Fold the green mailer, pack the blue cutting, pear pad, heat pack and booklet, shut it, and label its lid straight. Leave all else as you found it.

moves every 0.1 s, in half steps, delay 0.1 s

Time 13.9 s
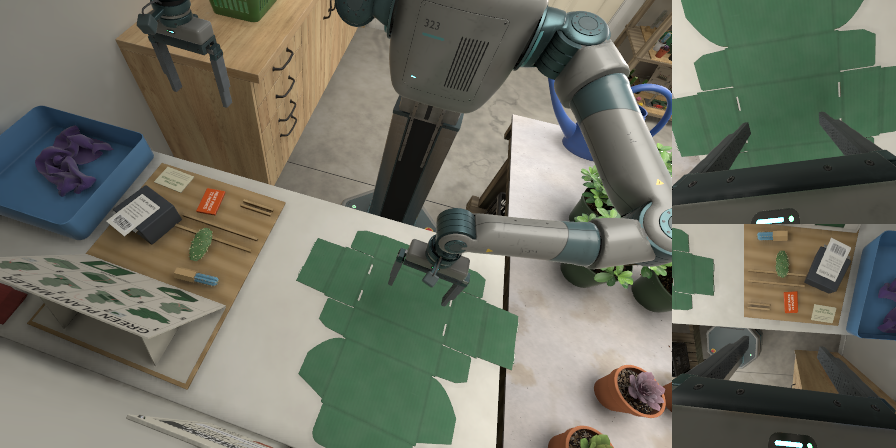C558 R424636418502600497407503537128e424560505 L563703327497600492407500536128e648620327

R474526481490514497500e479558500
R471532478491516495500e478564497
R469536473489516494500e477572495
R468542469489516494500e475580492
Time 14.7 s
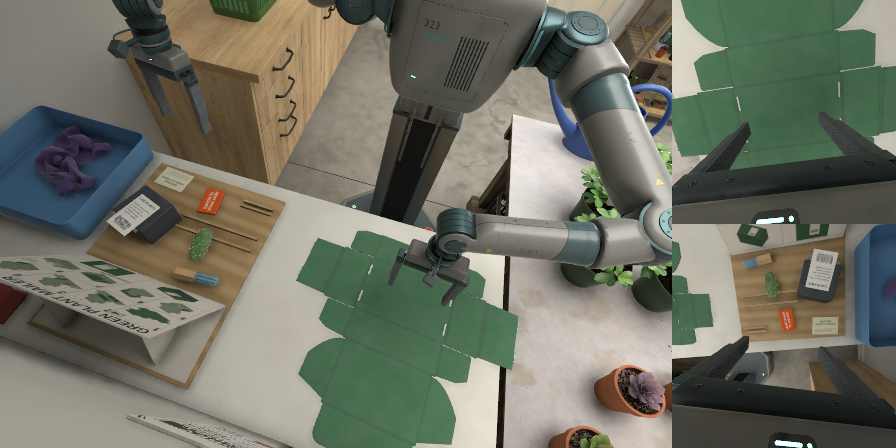C558 R413651407507598484417515554128e417584503 L563703327497600492407500536128e648620327

R476572444490520491500
R482576438492520491500e483614455
R488582431492520491500e488614444
R495584423492520491500e493610437 L502498501
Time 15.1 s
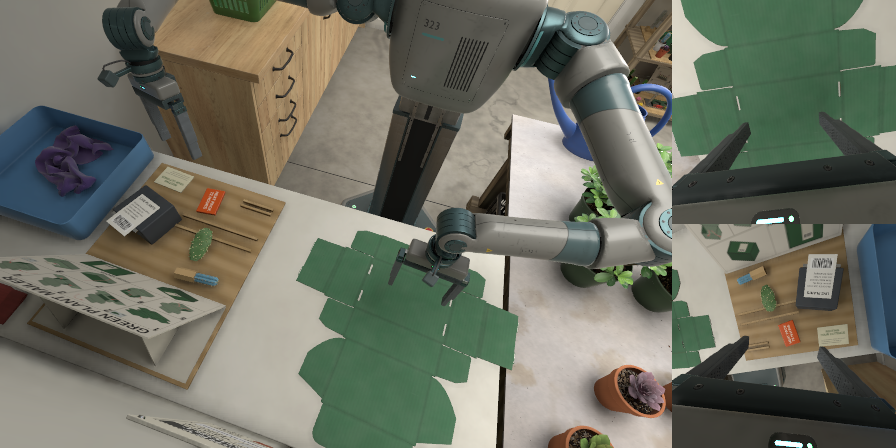C558 R409664397511597478425522562128e414602496 L563703327497600492407500536128e648620327

R503586417494520492500
R512586409496518492500
R523586402496516492500e508606408
R531586395498514493500e515600400
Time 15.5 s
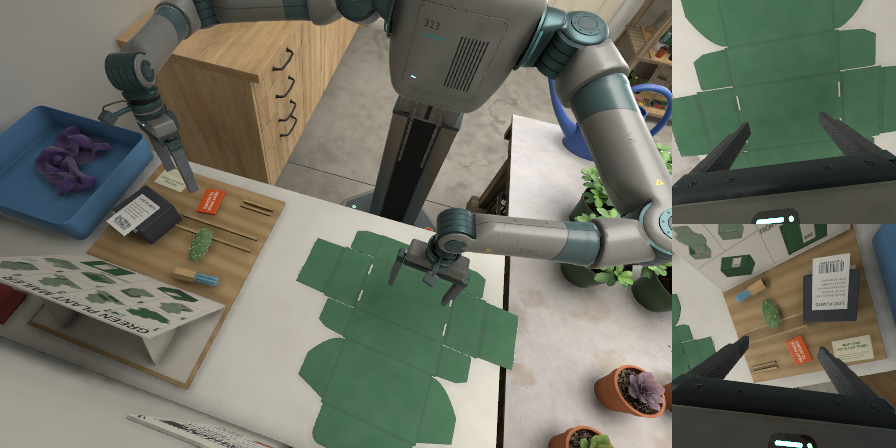C558 R410679382514596475433528569128e414621483 L563703327497600492407500536128e648620327

R539582391497510495500e520592391
R544576386499506497500
R551570386
R555564385500498500500
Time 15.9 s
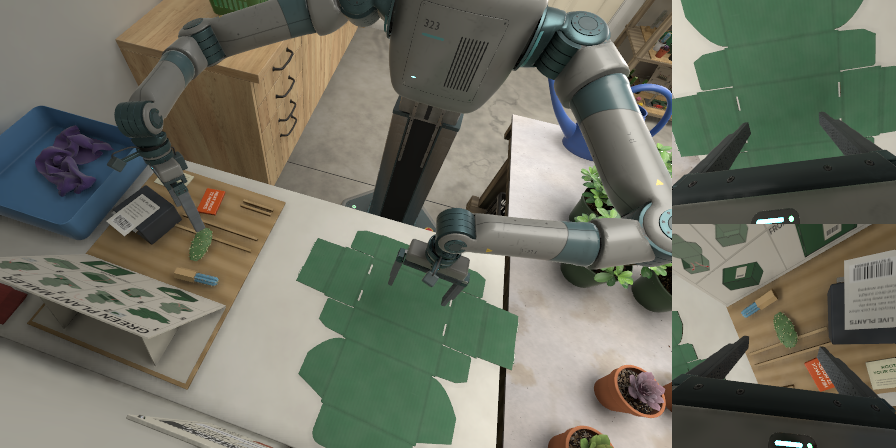C558 R416693363516595474438530572128e418636465 L563703327497600492407500536128e648620327

R561560385502492501500
R565552386501488503500
R572546386503486505500e559550372
R579540391502486507500e566544372
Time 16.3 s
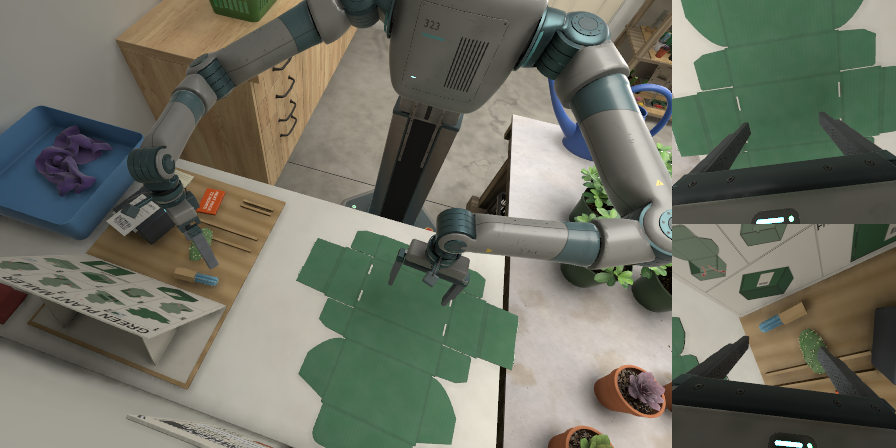C558 R426703343517596476434529569128e425645444 L563703327497600492407500536128e648620327

R586534393502484507500e571538374
R589528396504484508500e575526377
R594520402504482508500e576516379
R595512406503482509500e579508382
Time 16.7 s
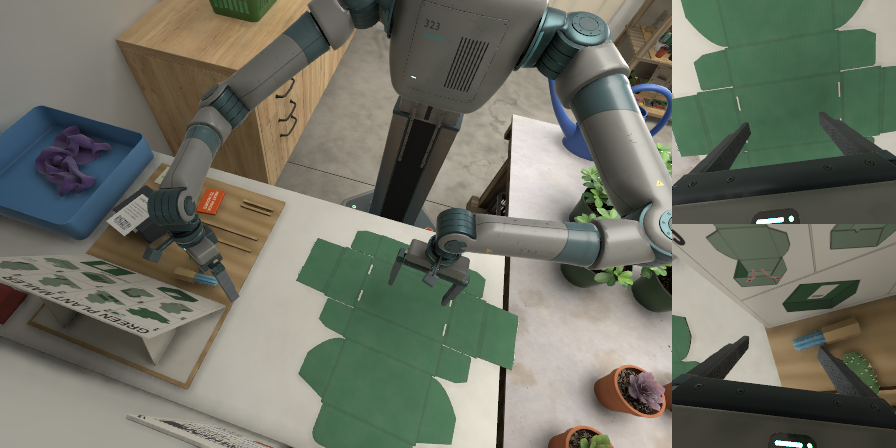C558 R440709325516597481426525563128e437650423 L563703327497600492407500536128e648620327

R597508411505482512500e581500389
R597502419505482512500e582496394
R596496423505484512500e582490400
R593494431505484512500e581486408
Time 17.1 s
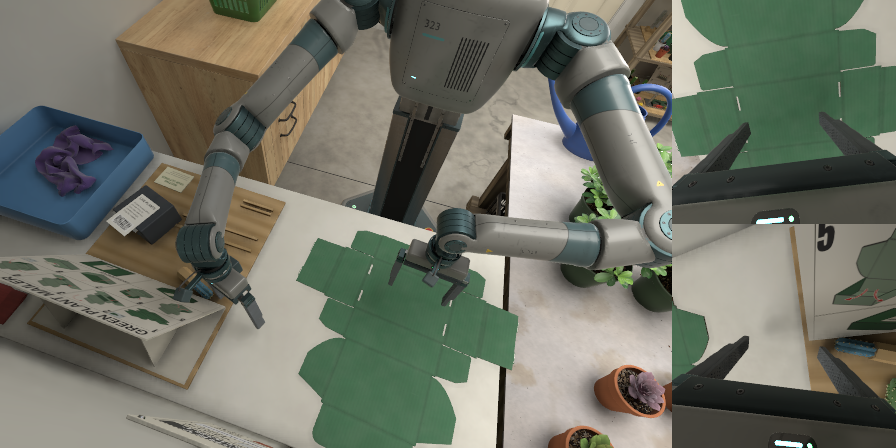C558 R456711310512598485419518555128e450650406 L563703327497600492407500536128e648620327

R589490438505484512500e582482415
R585486443503484511500e581480423
R581484450503484511500e577478430
R576482457503484511500e574478437
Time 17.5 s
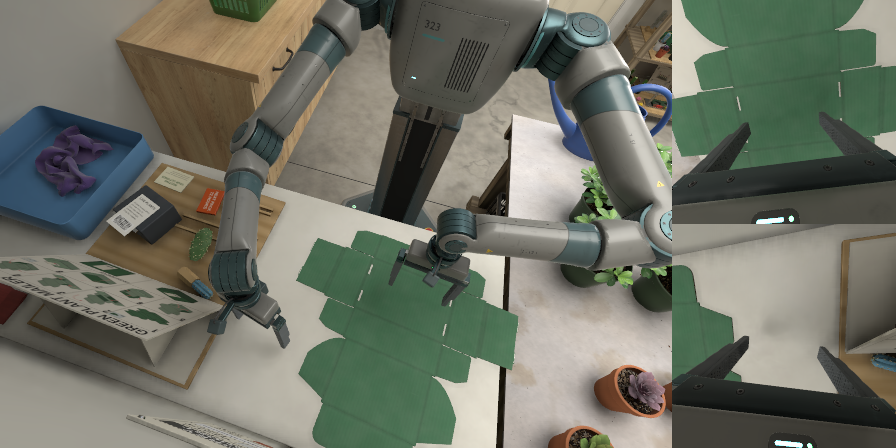C558 R471709300507599489413512548128e463647393 L563703327497600492407500536128e648620327

R570482463503486511500
R563480467503488511500
R557482472501490511500
R550480476501490509500
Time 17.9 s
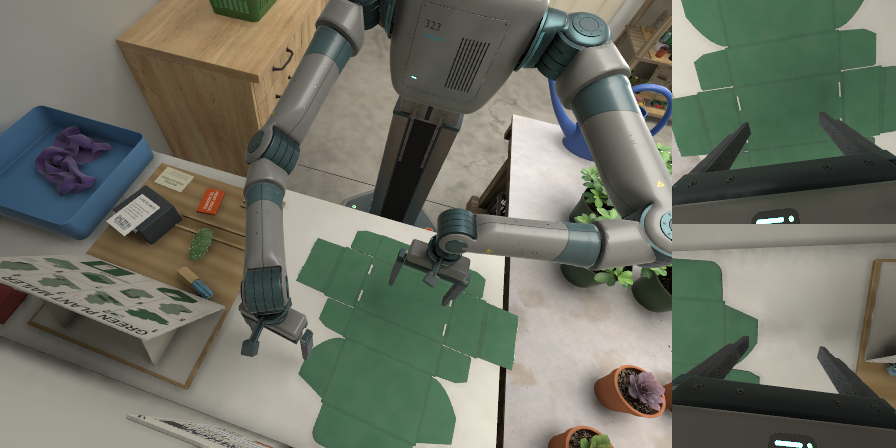C558 R482706293501600491409505541128e473644384 L563703327497600492407500536128e648620327

R543484482500492506500
R534484486500494506500
R526488489501494504500
R521490494501496504500
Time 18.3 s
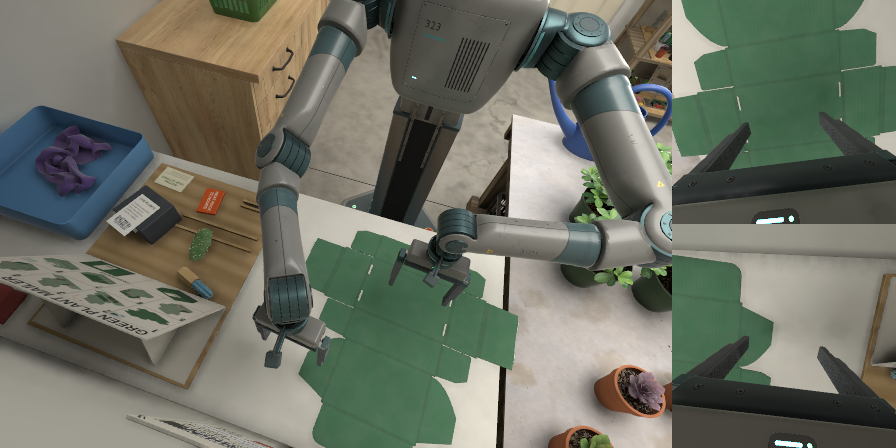C558 R488704290498600492407501537128e478641380 L563703327497600492407500536128e648620327

R513494498
hold
hold
hold
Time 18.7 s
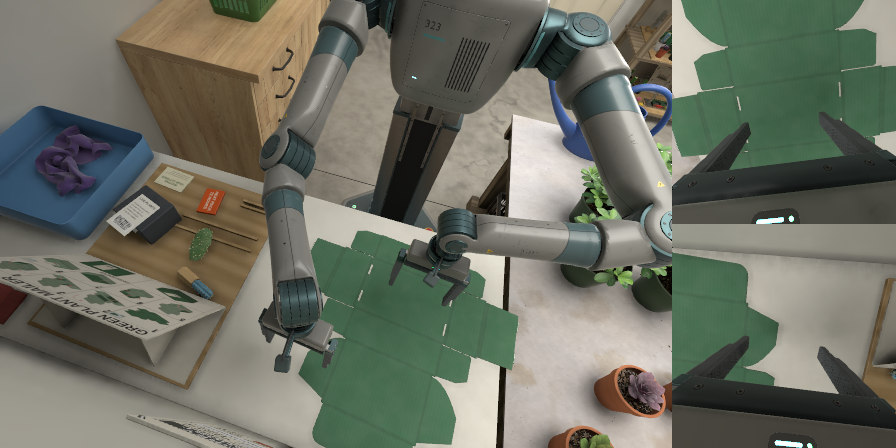C558 R490704289497600492407500536128e480641379 L563703327497600492407500536128e648620327

hold
hold
R501496504
R500494506
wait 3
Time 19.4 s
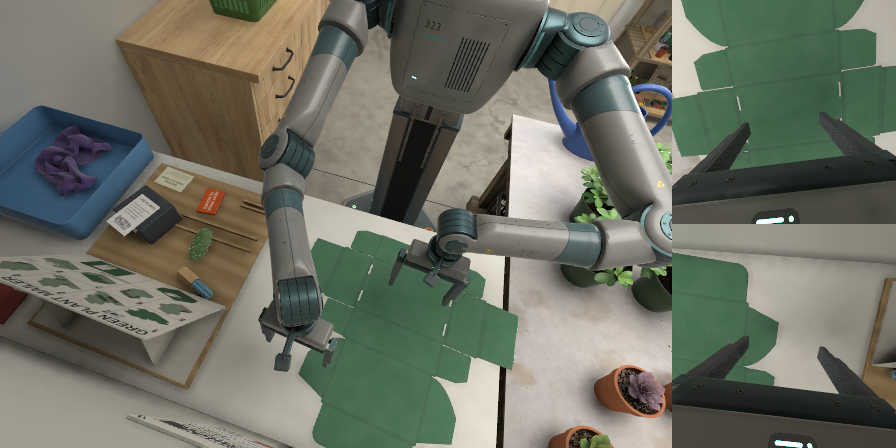C558 R490703290497600492407500536128e480641380 L563703327497600492407500536128e648620327

R499502504500500500461 L497522503500502500492
R499504504500500500460 L494544505
R499508504500498500460 L494560505
R499508504500498500460 L496560505
R498508506500500500460 L499552504
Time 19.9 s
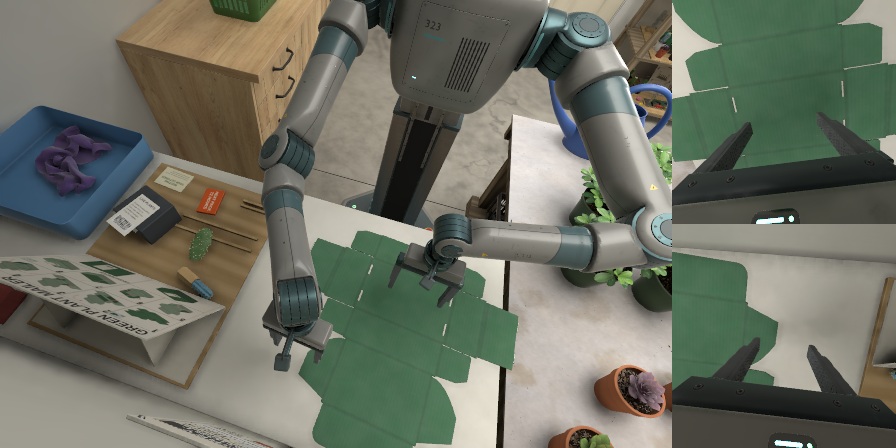C558 R490704290497600492407500536088e480641380 L562710327497600492407500536120e647625328

R498514506500500500460 L501542504
R498546506500500500460 L499534502
R499576504500500500460 L499528502
R499570504500500500483 L499518502
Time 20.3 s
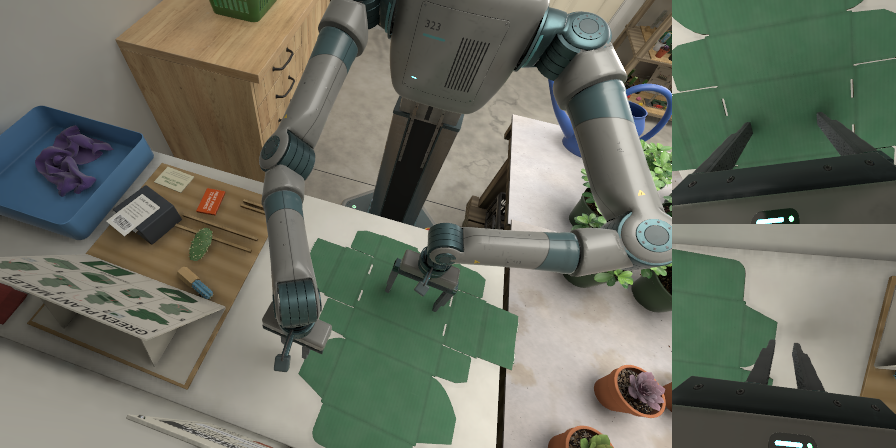C558 R490709290497600492407500536004e481644380 L562718328497600492407500536120e646629329

hold
hold
hold
hold
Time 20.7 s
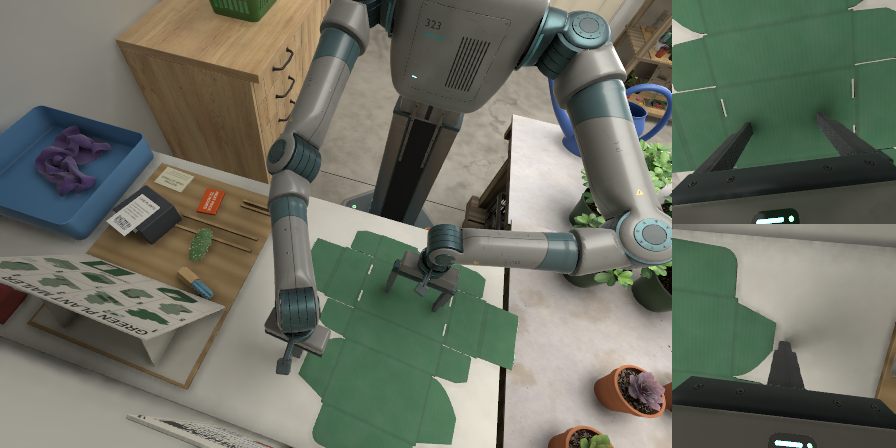C558 R489716290497600492407500536000e483645380 L562718328497600492407500536120e646629329

hold
hold
R499500502
R500500500
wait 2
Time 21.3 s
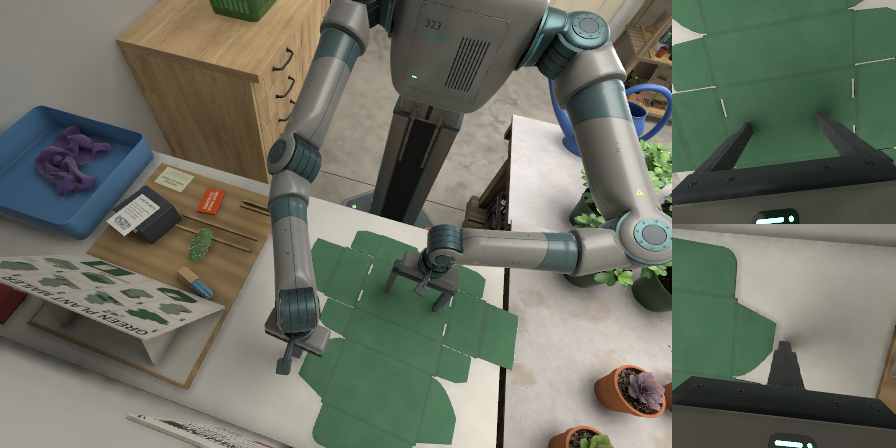C558 R490717290497600492407500536000e483645380 L562718328497600492407500536120e646629329

hold
R502506501
R506512500498502499500
R516512497
R523508495
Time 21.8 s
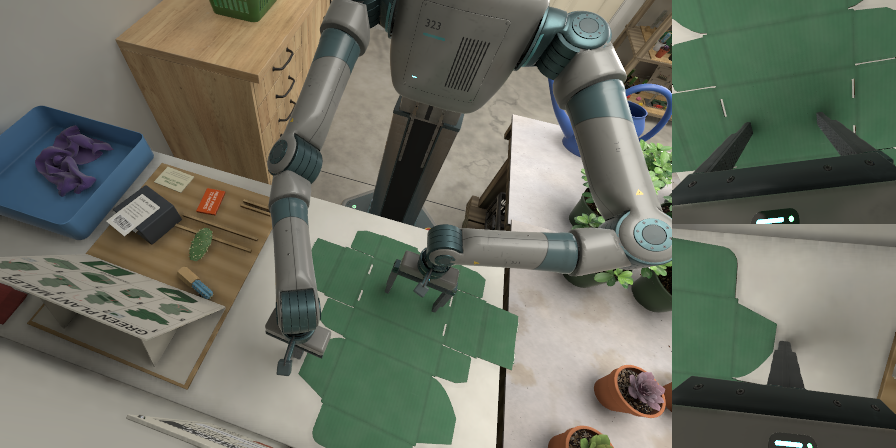C558 R490718290497600492407500536000e484645380 L562718328497600492407500536120e646629329

R519502493
R511496497
R509484499
R509470499
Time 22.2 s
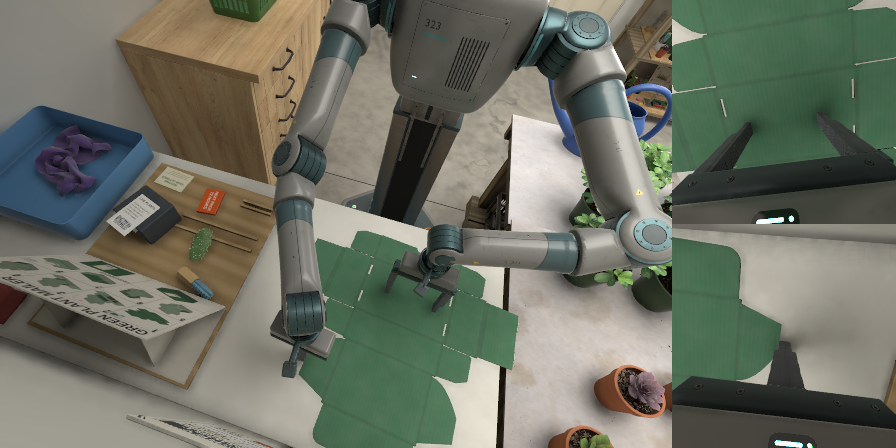C558 R492718289496600492407500537000e486645379 L562718327497600493407500536120e646629329

R513458498
R518456497499498496500
R523458495492498485500
R530462493486500470500
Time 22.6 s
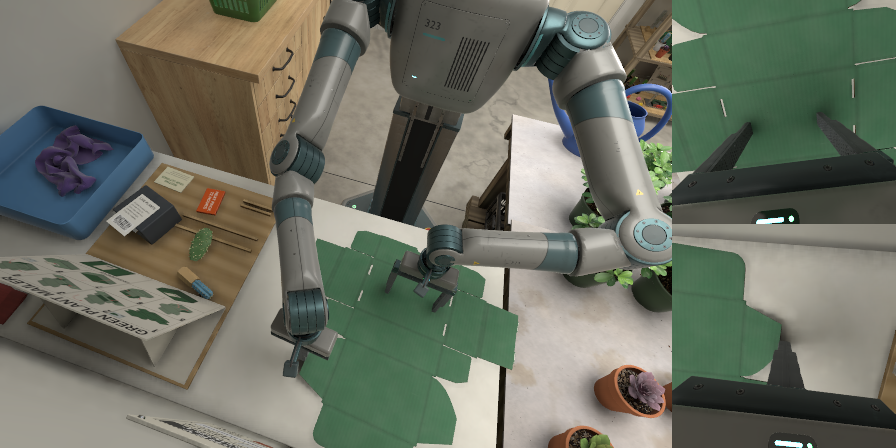C558 R493712288497600491407500536000e484644379 L562718327497600492407500536120e646629329

R535466490481500460500
R539468489478500455500
R542472488478500455500
R546476487479500454500
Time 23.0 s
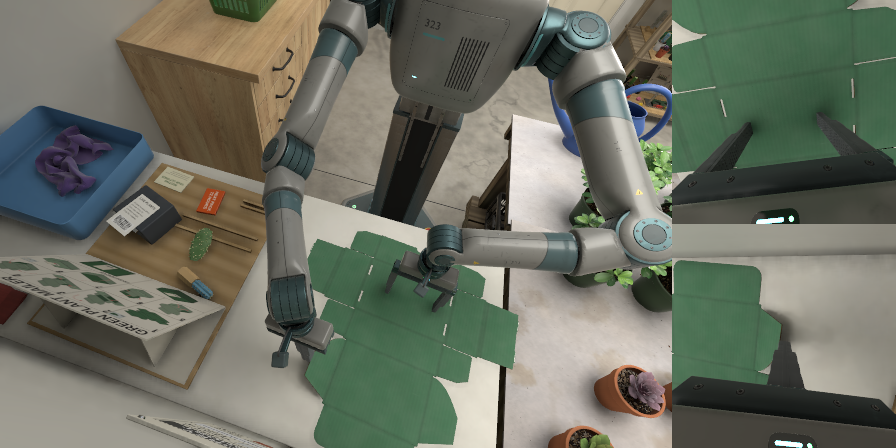C558 R498706287517597481409523535000e478649385 L562718327497600492407500536120e646629329

R546482487479502454500
R546492487479502454500
R538514493478502455500
R527542500480502456500
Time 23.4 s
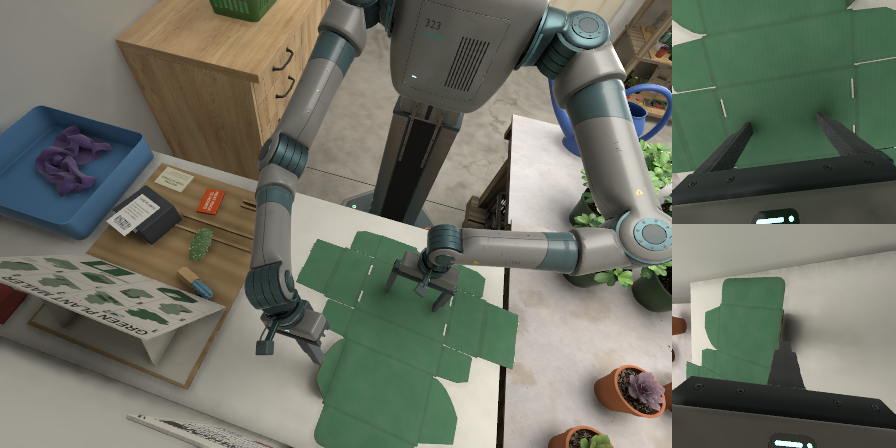C558 R504702284541586469419550531000e475656390 L562718327497600492407500536120e646629329

R517564507481502460500
R509558505484504465500
R511548506490502478500
R516536503
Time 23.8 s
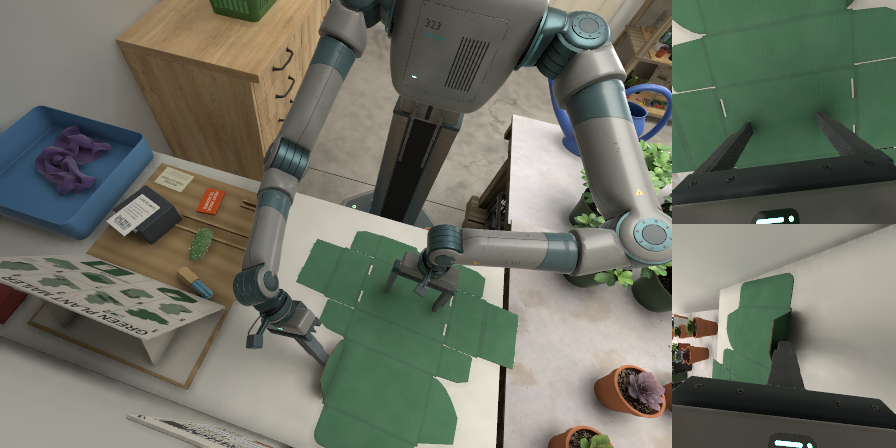C558 R507712284558571460433569526000e477664397 L562718327497600492407500536120e646629329

R516520501499498497500
hold
hold
hold
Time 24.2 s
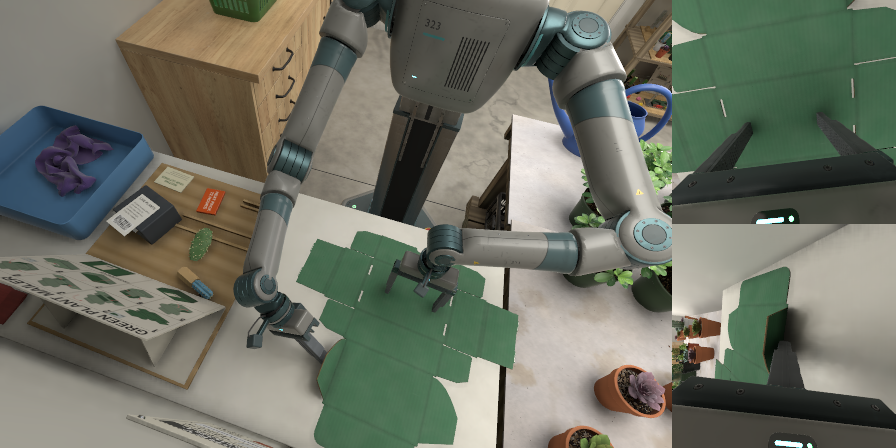C558 R508715285560569459435571525000e478665397 L562718327497600492407500536120e646629329

hold
hold
R512460508498502499500 L499514502491500503500
R520420517494502498500 L499514502481500507500
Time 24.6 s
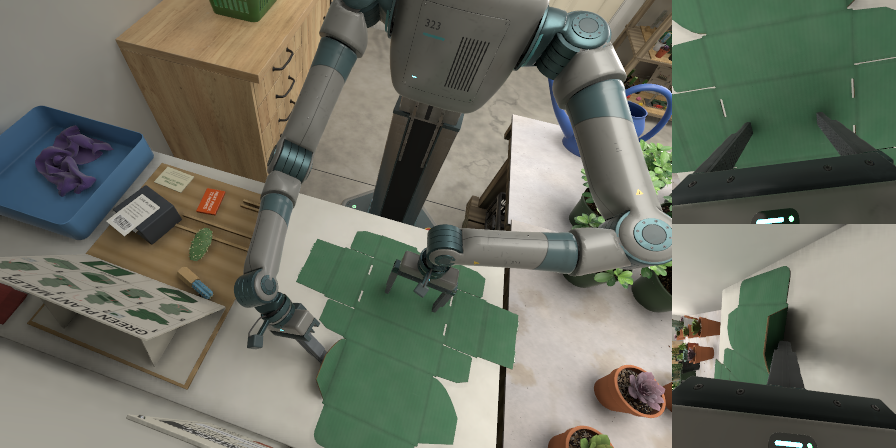C558 R509715285560569459434571525000e478666397 L562718327497600492407500536120e646629329

R527390534492504498500 L499514502476500509500
R531384549493504496500 L501514503476500509500e510516507
R536392566493504496500 L501516503479500508500e506516506
R538402579493504496500 L501516503479500508500
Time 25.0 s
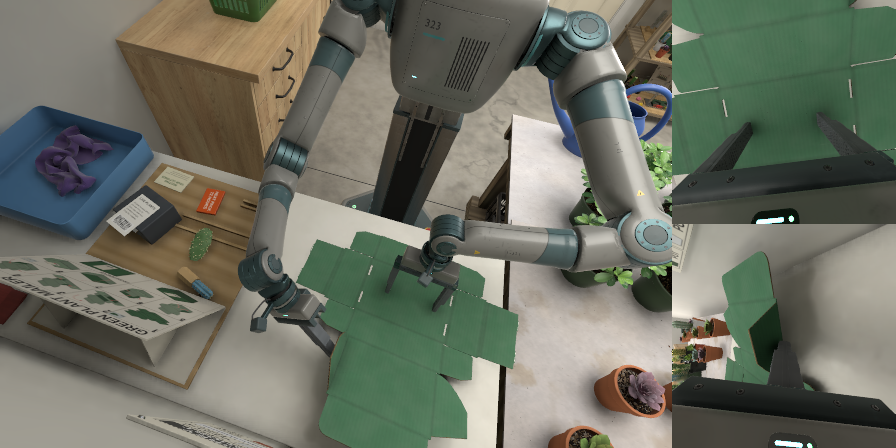C558 R512699290559568455435572525000e473670405 L562717327492598479407500536120e649630330

R541418595493506496500 L501516503479500506500
R542434599494504494500 L501516503481500507500
R533456575495502494500 L501518503488500505500
R518480535
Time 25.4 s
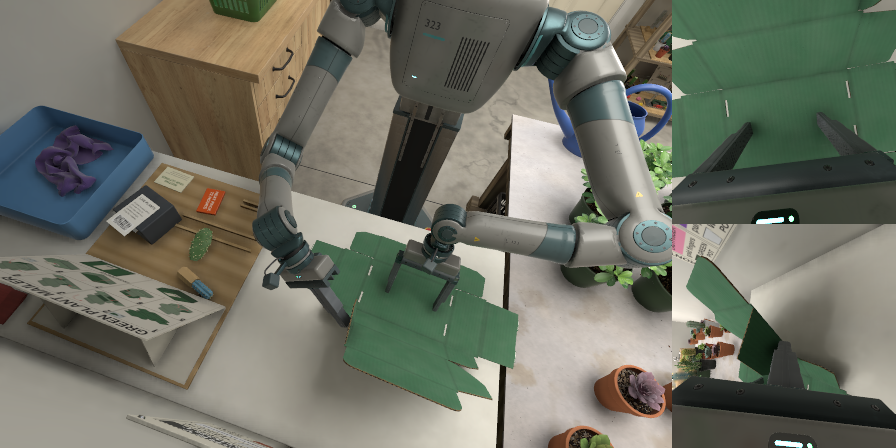C558 R518686305558565450437574524000e469677417 L562717327488594468406500535120e651633331

R495508482501498498500 L501520503505500497500
R477532440504494499500 L501520503514500494500
R467554418506494502500 L501520503519500493500
R464570415508494502500 L501520503521500492500
